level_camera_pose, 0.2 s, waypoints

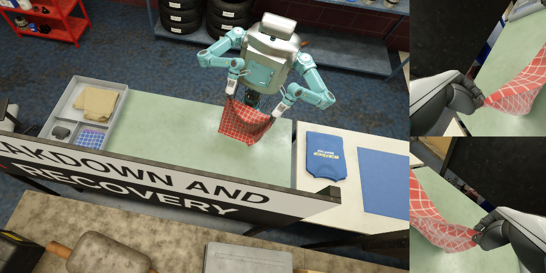R 217 1232 927, 1 100 3, -36 3 -93, 0, tips 15 48 121, 23 53 125, 3 50 123. L 478 1231 773, 2 100 3, 62 -3 78, 0, tips 14 -46 122, 22 -52 124, 4 -52 124. Base. Camera 1585, 4 89 46, 100 -5 0
R554808482501600503464503407000t500500500i500500500m500500500 L619808443502600503562497578000t500500500i500500500m500500500 B500500500

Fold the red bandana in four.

R552804489501600505461505408000t504524486i497479489m501494497 L616803449502600504564496577000t506474486i497519490m501510495
